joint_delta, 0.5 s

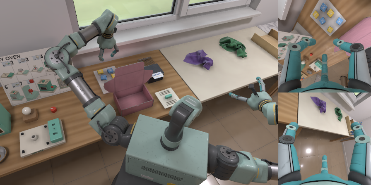R joints 69 85 -31 143 -134 90 -79, 434 -343 307, 86 11 -50, 25 -94 22, 142, tips 0 -82 147, 71 41 147, -71 41 147. L joints 146 56 -124 94 -120 127 -82, 455 432 317, 14 20 -97, 42 -90 -13, 55, tips 0 35 147, 31 -18 147, -31 -18 147. Torso joints 270. Base. Camera -281 64 975, 62 13 -77, 28 -96 6

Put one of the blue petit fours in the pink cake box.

R500499500500499501500500 L478523511530511457459501t500501500i500500500m500500500 B500500500
